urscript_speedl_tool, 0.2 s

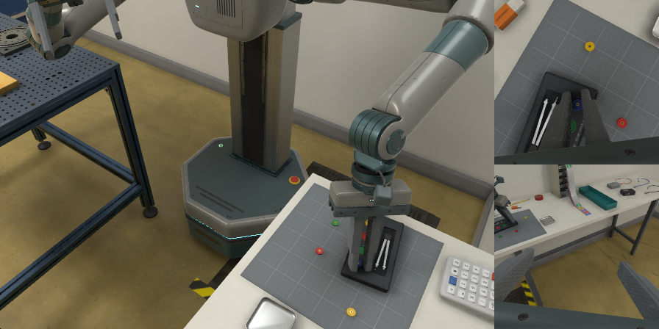R -335 366 750, 34 49 -80, -94 12 -32, 128. L 211 645 405, 1 95 -31, -100 0 -5, 15. Camera 1475, 0 69 72, 100 0 0

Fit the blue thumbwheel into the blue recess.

speedl(in_tool([0.000, 0.000, 0.000, 0.00, 0.00, 0.00]), a=5) # right
rq_move(0) # right
speedl(in_tool([0.000, 0.000, 0.000, 0.00, 0.00, 0.00]), a=5) # left
rq_move(229) # left
